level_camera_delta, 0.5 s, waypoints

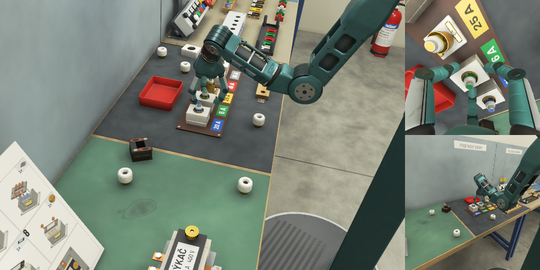R 67 704 1071, 0 100 0, 20 0 -98, 57, tips 0 -38 152, 30 17 152, -32 19 152. Base. Camera 749, 5 62 78, 100 -8 0

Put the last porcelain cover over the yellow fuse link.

R505467507500500500521t500490500i511506500m491505500 B500500500
